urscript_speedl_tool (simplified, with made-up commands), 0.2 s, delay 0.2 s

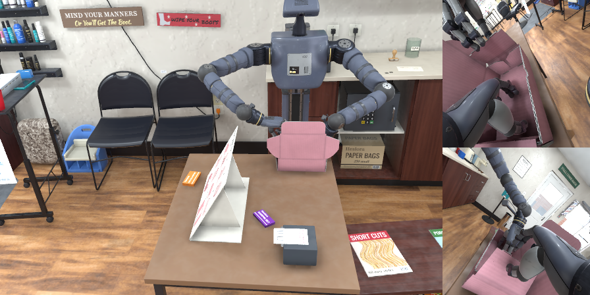R 234 890 1632, 44 90 -6, 89 -44 -12, 46, tips 15 18 124, 24 78 125, 6 79 126, -10 40 66, -21 39 60. L 354 1012 1612, 0 100 0, 99 0 12, 61, tips 15 -10 124, 23 -86 125, 6 -85 124, -10 -40 64, -22 -40 58. Base. Camera 1828, -3 49 87, 100 6 0

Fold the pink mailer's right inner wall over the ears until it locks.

right: speedl(in_tool([0.004, -0.140, -0.032, -0.04, 0.00, 0.00]), a=5)
right: rq_move(131)
right: set_thumb([0.000, -0.007, 0.005])
right: set_index([0.000, 0.000, 0.000])
right: set_middle([0.000, 0.000, 0.000])
right: set_ring([0.000, 0.000, 0.000])
right: set_little([0.000, 0.000, 0.000])
left: speedl(in_tool([0.000, 0.000, 0.000, 0.00, 0.00, 0.00]), a=5)
left: rq_move(86)
left: set_thumb([0.000, 0.000, 0.000])
left: set_index([0.000, 0.000, 0.000])
left: set_middle([0.000, 0.000, 0.000])
left: set_ring([0.000, 0.000, 0.000])
left: set_little([0.000, 0.000, 0.000])
set_base([0.000, 0.000, 0.00])
